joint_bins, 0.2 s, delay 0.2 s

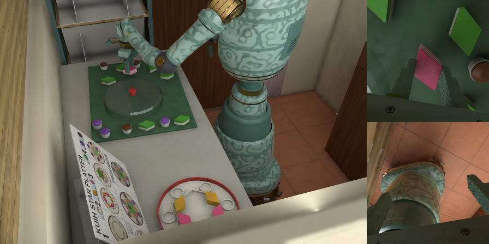R joints 32 44 -70 119 71 -103 101, 294 -175 -8, 0 1 -100, 0 -100 -1, 110. L joints 36 26 -24 82 80 -127 80, 502 296 56, 1 0 -100, 29 -96 0, 35. Torso joints 377. Base. Camera -528 1360 1034, 41 -61 -67, -83 -56 0

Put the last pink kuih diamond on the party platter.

128 128 128 128 128 128 128 255 113 156 133 162 159 120 147 71 128 128 128 128
